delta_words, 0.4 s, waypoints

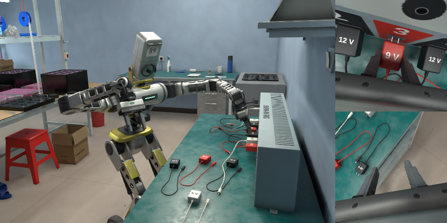R -140 400 1176, 29 84 -46, -85 0 -52, 54. L 443 535 1514, 40 91 -12, -30 0 -96, 39. Base. Camera 605, -1 27 96, 100 3 0

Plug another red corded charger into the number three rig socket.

R right 1 L right 21 near 6 tipaway 0 close 10 B500500500
